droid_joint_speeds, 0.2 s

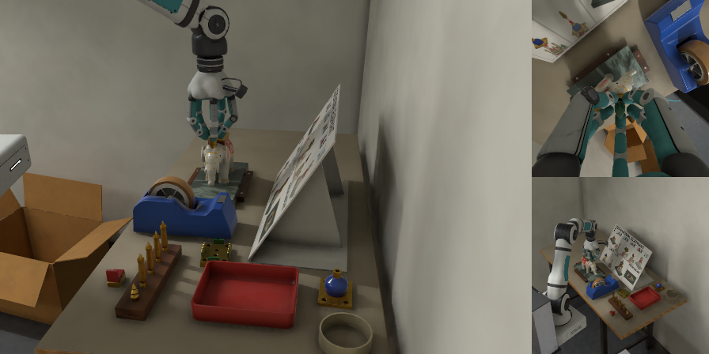R joints -29 29 91 0 60 -142, 563 285 166, 0 0 -100, -99 16 0, 22, tips 0 -19 146, 17 -5 146, 11 15 146, -11 16 146, -18 -6 146. Torso joints 610. Camera 623 -812 547, 6 91 -41, 100 -6 1

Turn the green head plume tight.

[0.00, 0.01, -0.01, -0.01, 0.01, -1.70, 0.92, 0.000, 0.010, 0.000, -0.011, 0.003, 0.002, -0.005, -0.008, 0.000, 0.007, -0.014, -0.001, 0.010, 0.002, 0.000, 0.000]
